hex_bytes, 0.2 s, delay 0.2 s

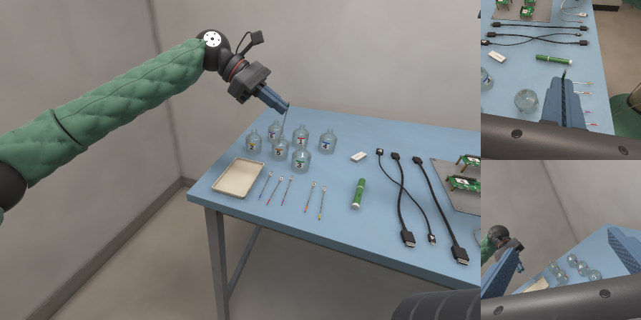R 439 10 462, -62 7 78, 78 18 60, 110. L 96 187 508, 78 53 -33, -47 15 -87, 2. Camera 399, 0 55 84, 100 0 0

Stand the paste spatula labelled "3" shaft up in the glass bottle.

8008008008008008000007CA7C47858738A8729FEE
